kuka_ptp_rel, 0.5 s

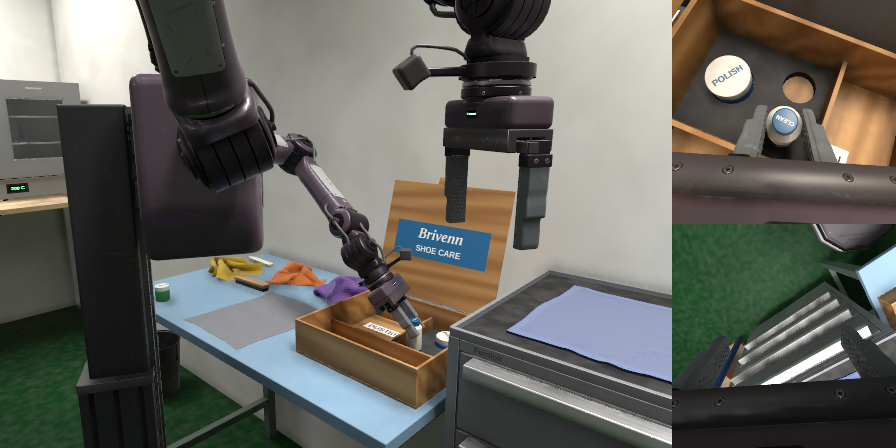R joints 22 140 -13 120 -77 47 110, 309 -439 422, 0 0 -100, 0 100 0, 110. L joints 77 44 -118 111 -13 -29 91, 475 41 76, 48 -44 -76, -68 -74 0, 32. Torso joints 797. Base. Camera 28 -846 523, 28 94 -21, 96 -29 0

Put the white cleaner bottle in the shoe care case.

R: PTP_REL {A1 -0.06, A2 0.00, A3 0.05, A4 -0.03, A5 0.01, A6 0.01, A7 0.02}
L: PTP_REL {A1 -0.54, A2 -0.04, A3 -0.20, A4 -0.36, A5 0.71, A6 0.03, A7 -0.59}
L: GRIP(26.5)
